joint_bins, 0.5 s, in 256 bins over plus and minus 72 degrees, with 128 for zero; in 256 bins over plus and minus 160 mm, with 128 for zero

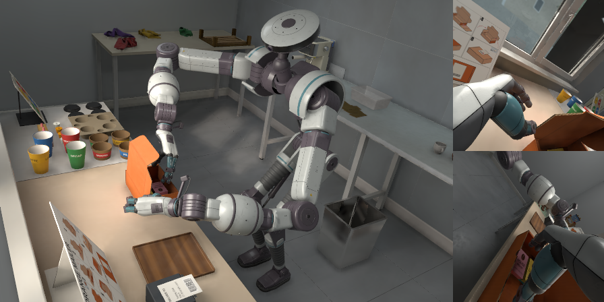R joints 120 47 -106 116 -107 32 160, 682 -34 846, 38 1 -92, 3 100 3, 119, tips 21 -12 152, 30 128 154, 5 128 155. L joints 59 30 -17 88 81 -52 29, 848 145 867, 0 -90 -43, -100 0 0, 34, tips 21 -31 153, 30 -85 154, 6 -85 154. Torso joints 387. Base. Camera 1297 1310 1784, -50 -72 -48, -85 52 11

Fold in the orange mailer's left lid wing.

118 118 129 110 149 130 109 255 128 128 128 128 128 128 128 128 128 128 128 128 128 128 128 128 73 128 128 128 128 128 128 128 128 128 127 128 128 128
